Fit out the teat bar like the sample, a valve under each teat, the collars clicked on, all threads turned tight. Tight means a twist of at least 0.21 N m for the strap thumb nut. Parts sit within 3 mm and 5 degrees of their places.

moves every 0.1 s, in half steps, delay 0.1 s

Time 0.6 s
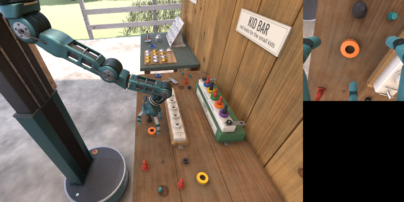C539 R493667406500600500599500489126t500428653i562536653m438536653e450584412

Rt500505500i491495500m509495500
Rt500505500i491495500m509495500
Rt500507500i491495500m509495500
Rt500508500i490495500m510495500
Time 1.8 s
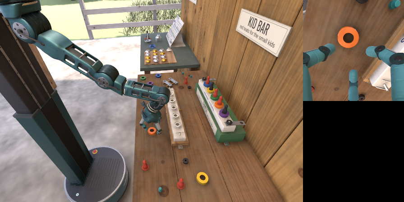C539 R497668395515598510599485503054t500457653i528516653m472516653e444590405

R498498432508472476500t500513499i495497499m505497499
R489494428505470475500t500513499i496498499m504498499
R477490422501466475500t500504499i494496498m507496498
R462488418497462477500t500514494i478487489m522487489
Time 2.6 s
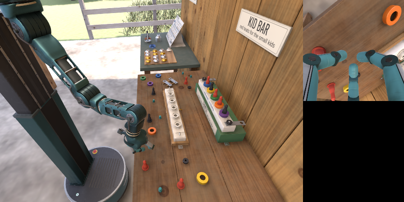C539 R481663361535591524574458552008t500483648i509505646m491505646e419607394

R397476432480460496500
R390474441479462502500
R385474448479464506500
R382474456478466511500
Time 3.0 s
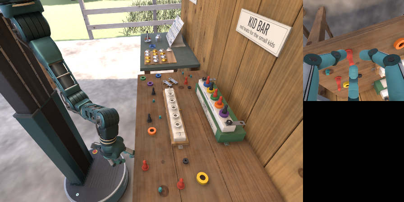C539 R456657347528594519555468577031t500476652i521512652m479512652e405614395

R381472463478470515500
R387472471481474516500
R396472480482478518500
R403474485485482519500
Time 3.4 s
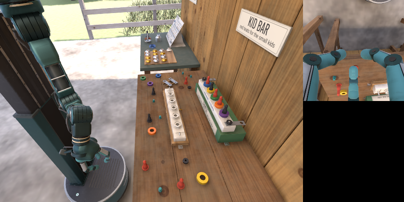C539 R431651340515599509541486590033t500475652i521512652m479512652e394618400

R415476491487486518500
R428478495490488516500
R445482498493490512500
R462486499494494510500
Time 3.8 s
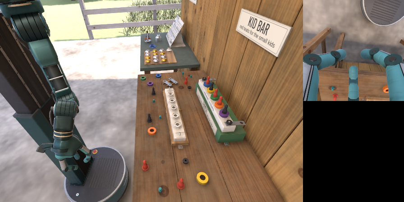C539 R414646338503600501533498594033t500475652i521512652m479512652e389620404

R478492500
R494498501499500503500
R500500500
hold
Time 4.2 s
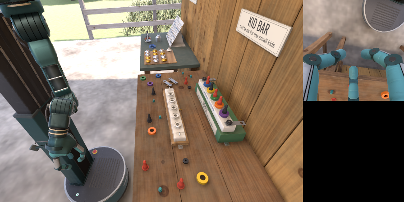C539 R411645338500600500532500595033t500475652i521512652m479512652e388620405

hold
R505512491
R509526478
R516542461
R520552450
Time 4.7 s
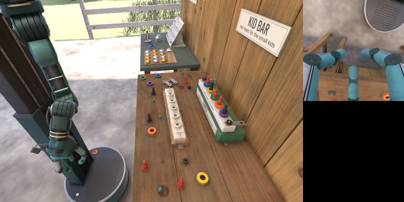C539 R413649335500600500532500595033t500475652i521512652m479512652e389619403

R517546458
R511530472
R505512487
R501502497
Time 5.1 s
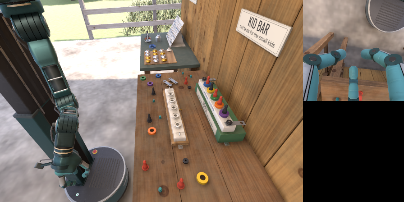C539 R416658327500600500532500595033t500475652i521512652m479512652e391618399

hold
hold
B503500500
B510500501
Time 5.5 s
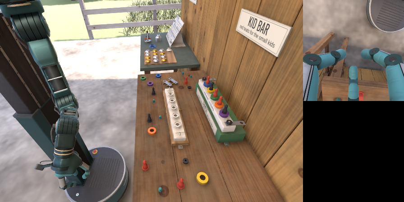C539 R416658327500600500532500595033t500475652i521512652m479512652e391618399

B521500502
B533500503
B543500504
B551500505
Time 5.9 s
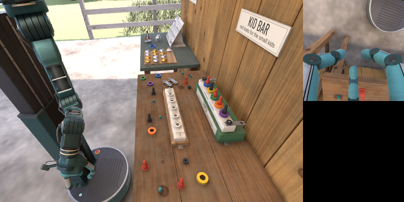C539 R427657326501600500532500595033t500475652i521512652m479512652e405618398

R506502499 B557500506
B562500506
B565501506
B565501507
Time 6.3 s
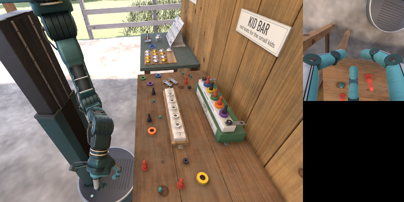C539 R455658325500600500530500595033t500475652i521512652m479512652e432618397

B562500505
B559500503
B554500505
B547500505
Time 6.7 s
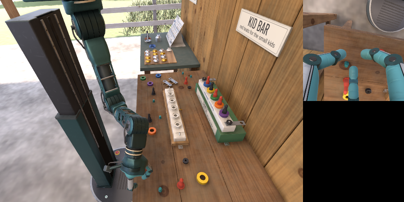C539 R484658324500600500529500596033t500475652i521512652m479512652e459618395

B537500504
B527500503
B516500502
hold
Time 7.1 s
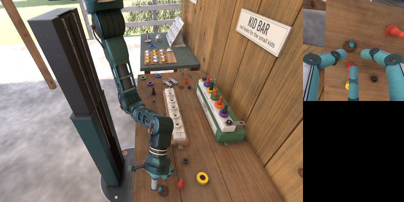C539 R500658324500600500528500596033t500475652i521512652m479512652e472618395

hold
R492514497500498500500 B500500500
R494532496500496500500
R496544497500496500500
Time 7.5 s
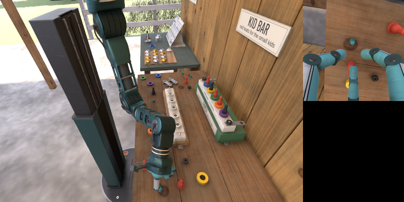C539 R499660324500600500526500596033t500475652i521512652m479512652e471619396

R496544496500496500500
R496532497
R496520500
hold
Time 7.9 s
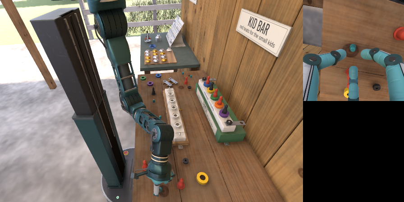C539 R499668323500600500524500597033t500475652i521512652m479512652e470619397

R500502500
R502500499
hold
R500504500t500502500i499499500m502499500
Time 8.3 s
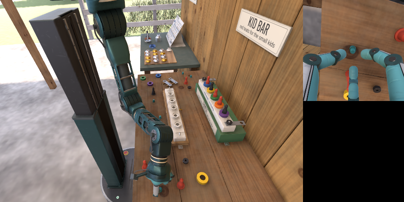C539 R499669323500600500524500597033t500475652i521512652m479512652e470619397

R502522499t500505500i497498500m503498500
R504540500
R504546500t500505500i497498500m504498500
R502542499t500505500i496498500m504498500
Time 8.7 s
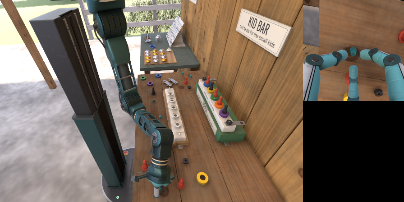C539 R499675323500600500524500597026t500480652i519511652m481511652e470619397

R502524499500498500500t500505500
R500506500500496500500t500505500i496498500m504498500
R500500500500498500500t500505500i496498500m504498500
R500500500500502500500t500505500i496498500m504498500
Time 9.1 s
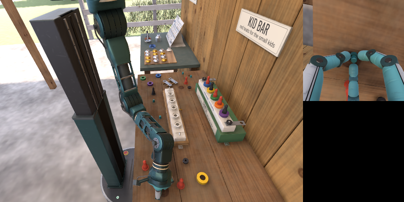C539 R500679323500600500523500597016t500486652i515509652m485509652e470619397

Rt500505500i496498500m504498500
R500500500500498500500t500505500i496498500m504498500
R500500500500500500500t500501500i499500500m501500500
R499498503t500504498i495497497m505497497
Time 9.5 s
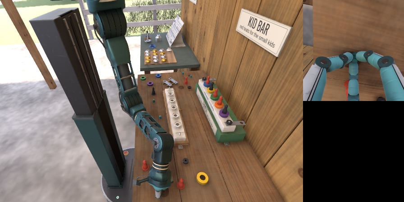C539 R500679323500600500523500597009t500490653i512507653m488507653e470619396

R499484503t500508495i490494493m510494493
R501466502t500511494i486492492m514492492
R503440505t500510494
R504420516500496500500m512493493
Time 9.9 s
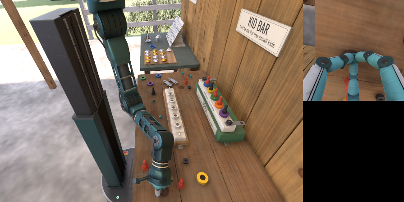C539 R500674323500600500524500597006t500491652i512507652m489506652e470619397

R507424541500492500500t500509495
R512440565500486500500
R518466585500482500500
R522488598503480501500
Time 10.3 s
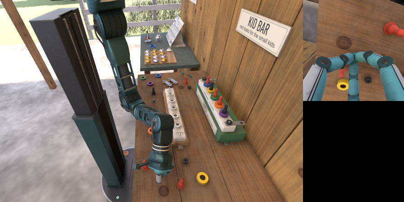C539 R502659333500600499516501599006t500491652i511507652m489506652e467621405

R521500606503478501500
R521502606502478499500
R522502603502478499500
R522502603502478499500
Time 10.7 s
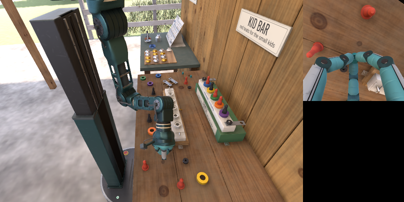C539 R507658357500600500500500600006t500491652i511507652m489506652e458622416

R523500605500478500500
R523500605502476499500
R522502603502478499500
R523502605502478499500
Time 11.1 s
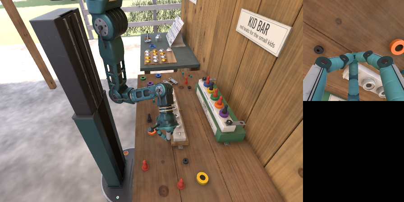C539 R511658380500600499482501598006t500491652i511507652m489506652e448621419

R523502605503478501500
R524502607503478501500
R524502607502478499500
R524502607502478499500
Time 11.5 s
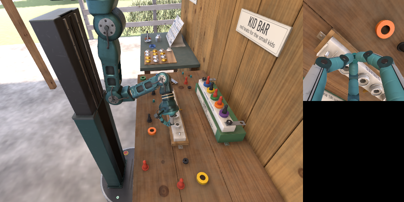C539 R516658403500600499466501594006t500491652i511507652m489506652e448621414

R524502607503478501500
R524502607503478501500
R525500606502478499500
R525500606502476499500
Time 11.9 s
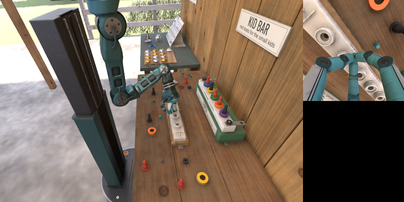C539 R520658426500600499451501587006t500491652i511507652m489506652e457622415

R524500607503476501500
R523500605503478501500
R521500592503482501500
R517500574502484499500
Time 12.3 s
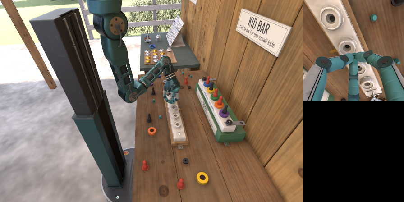C539 R525658448500600499436500577006t500491652i511507652m489506652e467621423

R511500548502490499500
R506502526502494499500t500508496i487493492m513494493
R503510510i487493492m513494493
R501516502i487493492m513494493
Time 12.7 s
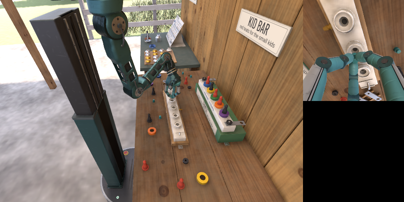C539 R527659458500600500431500573006t500491652i511507652m489506652e470621426

R499512498m513494493
Rm513494493
Rm513494493
Rm513494493
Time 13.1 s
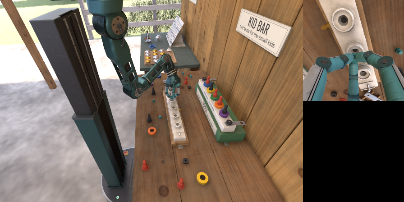C539 R527661458500600500431500573006t500491652i511507652m489506652e469621426

R500502500m513494493
R497512499m513494493
R495520498m513494493
R497520499m513494493
R500516500m513494493
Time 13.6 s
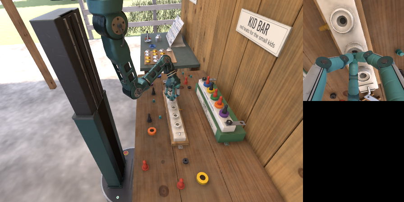C539 R526664458500600500431500573006t500491652i511507652m489506652e468621425

R500512500m513494493
R500508500m513494493
R500504500m513494493
Rm513494493
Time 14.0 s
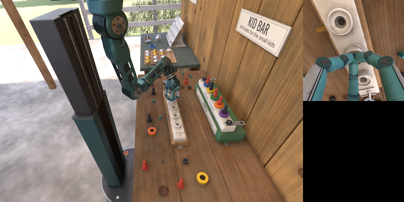C539 R526666458500600500431500573006t500491652i511507652m489506652e468621425

Rm513494493
Ri487493493m513494493
Rt500506497i490495495m510496495
Rt500502499i497498498m503499498
Rt500499500i501500500m499500500
Rt500499500i501501500m499501500
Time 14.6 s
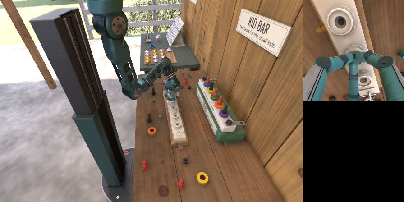C539 R527666458500600500431500573008t500490652i512507652m488507652e468621425

Rt500498500i502501500m499501500
Rt500498500i502501500m498501500
Rt500492500i506503500m495503500
Rt500484500i513507501m488507500
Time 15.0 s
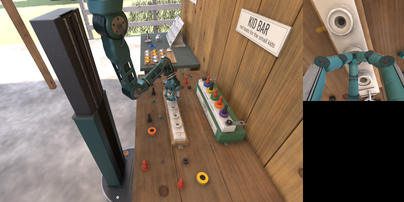C539 R526666458500600500431500573012t500488652i513508651m487508652e468621425

Rt500476500i520511501m481511500
Rt500473500i522513501m479512500
Rt500485501m482510501
Rt500499501i502501501m497501501
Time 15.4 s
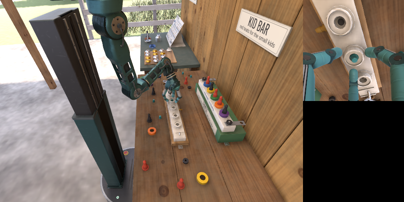C539 R526666458500600500431500573060t500462651i534520652m467519652e468621425

Rt500505501i495497501m504497501
Rt500505501m507496501
Rt500503500i495497500
hold
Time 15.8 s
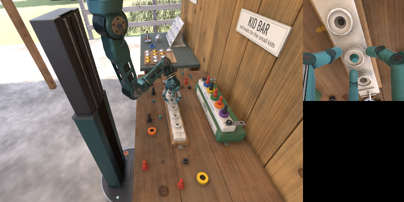C539 R526666458500600500431500573050t500467653i529517653m471517653e468621425

hold
hold
R500500500500498500500
hold
R500498500500502500500
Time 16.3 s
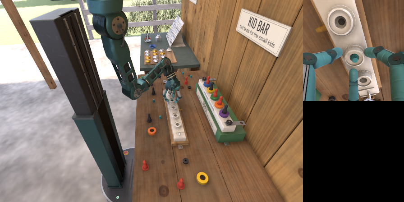C539 R526666458500600500431500572048t500468652i528516653m472516653e468621425

R500484500
R500470500
R496466504500498500500
R489470514500494500500
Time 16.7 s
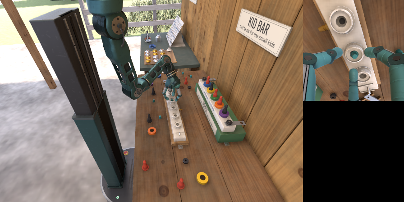C539 R526661458501600500431500572048t500468652i528516653m472516653e469621426

R474484533498488501500
R459496552499482503500
R445500570501476502500
R437500580500472500500
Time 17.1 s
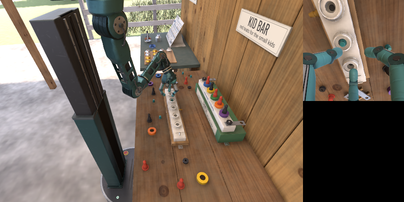C539 R518659469500600500422500563048t500468652i528516653m472516653e468621428

R433500582500472500500
R433500582501472502500
R437500580501470502500
R441500578503472501500
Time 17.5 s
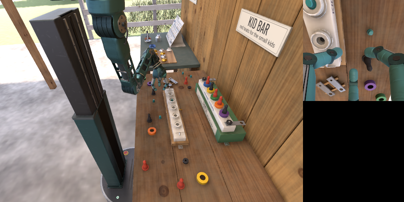C539 R503659487500600499410501544048t500468652i528516653m472516653e466619435

R451504562503478501500
R464510545501484502500
R481516525
R493520508501496502500
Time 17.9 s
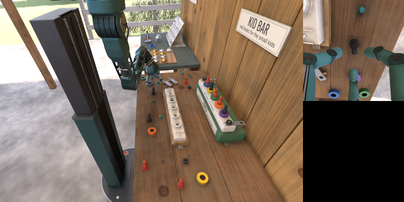C539 R495661497500600499405500533048t500468652i528516653m472516653e464618440

R500514500
hold
hold
R500500500
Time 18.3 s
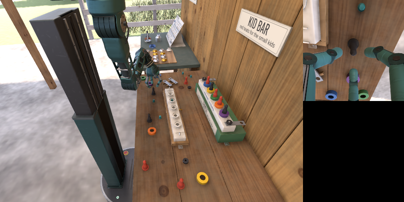C539 R495663497499600500405500532048t500468652i528516653m472516653e464618440

R500504500t500503500i497498500m503498500
R500524500t500505500i495497500m505497500
R500548500t500505500
R499558498t500505500i495497500m505497500
R499558498t500505500i495497500m505497500
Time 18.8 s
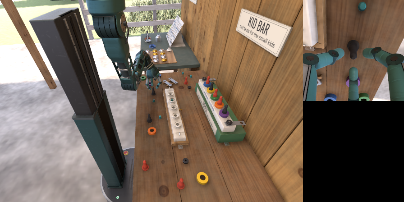C539 R495670497499600500405500532038t500472652i524514653m476514653e464619439

R500546500t500505500i495497500m505497500
R500530500t500505500i495497500m505497500
R500514500t500505500i495497500m505497500
R500504500502498499500t500505500i495497500m505497500
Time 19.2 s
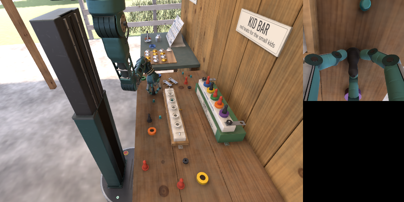C539 R495679497499600500405500532026t500478652i518510653m482511653e464619438

Rt500505500i495497500m505497500
R500498500500502500500t500503500i497498500m503498500
R500500500500500500500t500503498i495497497m505497497
Rt500506496i491495494m509495494
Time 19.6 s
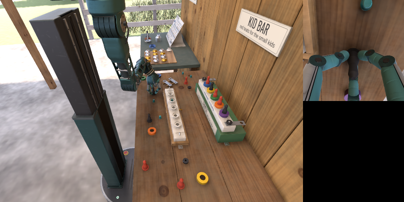C539 R495679497500600500405500532020t500481653i515509654m484509654e464619438

Rt500509496i488493493m512493493
R500496500500502500500
R502484499
R502468499
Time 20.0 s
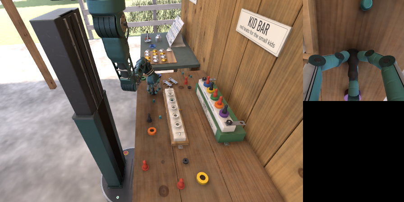C539 R495678497500600500405500532017t500482652i514508652m486508652e464619438

R503444496t500508496
R508424489
R522420473
R536430455
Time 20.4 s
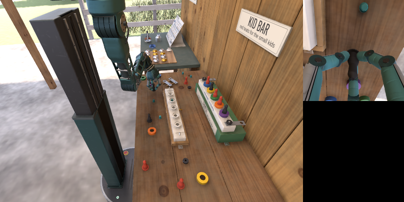C539 R496665496500600501405500532016t500483652i514508652m486508652e464619437

R549454438497502499500
R558476424
R561492421
R562498422500500500500
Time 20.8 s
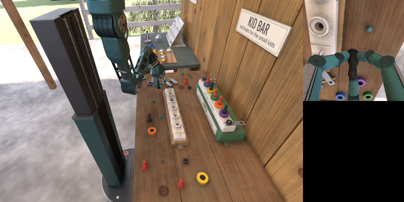C539 R508656481500600500405500533016t500483652i513508652m486508652e465621429

R562500422500502500500
R560502423i491494495
R552502434
R541500448
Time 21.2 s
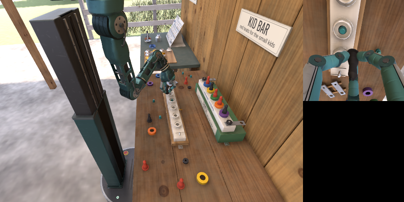C539 R521656464499600500406499534016t500483652i513508652m486508652e465621422

R526500467
R513504485
R504510496
R500516500
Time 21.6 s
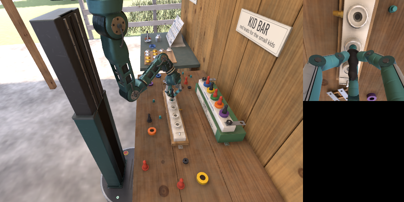C539 R526657458500600500406500533016t500483652i513508652m486508652e465622421

R500510500
hold
R500500500i491494495m510493494
Ri491494495m510493494
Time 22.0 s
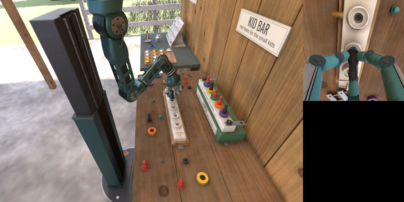C539 R526658458500600500406500533016t500483652i513508652m486508652e464622421

R500502500i491494495m509493494
R500510500i491494495m509493495
R500520500i491494495m509493495
R500522500i491494495m509493495
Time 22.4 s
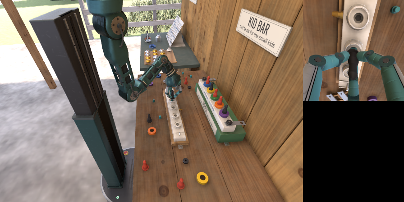C539 R526660458500600500406500534016t500483652i513508652m486508652e464622420

R500518500i492494495m509493495
R500514500i492494495m509493495
R497510499i492494495m509493495
Ri492494495m509493495
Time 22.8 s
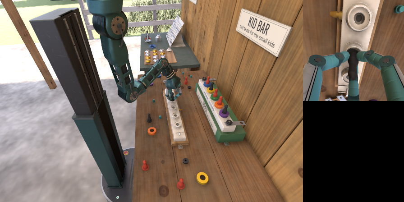C539 R526664458500600500406500534016t500483652i513508652m486508652e463622420

R500502500m509493495
Ri492494496m509493495
Ri492494496m509493495
Rt500506497i494496497m507494496
